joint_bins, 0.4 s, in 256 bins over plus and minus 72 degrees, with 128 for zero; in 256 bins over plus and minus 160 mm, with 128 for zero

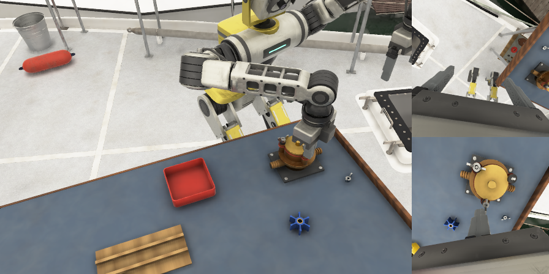R joints 132 36 -122 83 -57 90 25, 483 -222 953, 0 0 -100, -22 98 0, 0. L joints 138 22 -117 74 -47 98 -136, 459 131 1041, 0 0 -100, 0 -100 0, 110. Torso joints 237. Base. Camera 857 -721 1642, -61 34 -72, 55 83 -8

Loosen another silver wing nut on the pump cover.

131 128 130 129 130 131 130 65 128 128 128 128 128 128 128 255 128 128 128 128
